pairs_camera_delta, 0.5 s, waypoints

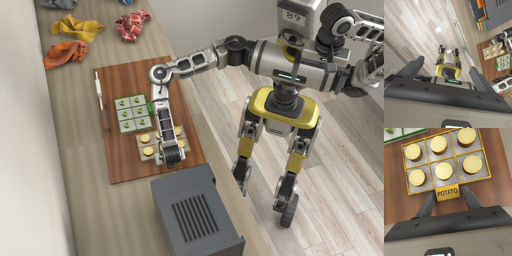R -98 121 1576, -13 13 98, 96 -21 16, 64. L 340 -122 1081, 0 63 78, -93 -29 24, 110. Base. Camera 1330, 0 -63 -78

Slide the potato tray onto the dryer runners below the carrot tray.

R: position x=+0 y=+1 z=+2 rotation rx=-0.6 ry=+0.0 rz=+0.0 grip=-25 | L: position x=+0 y=+0 z=+0 | base forward=+0 left=+0 turn_left=+0.0
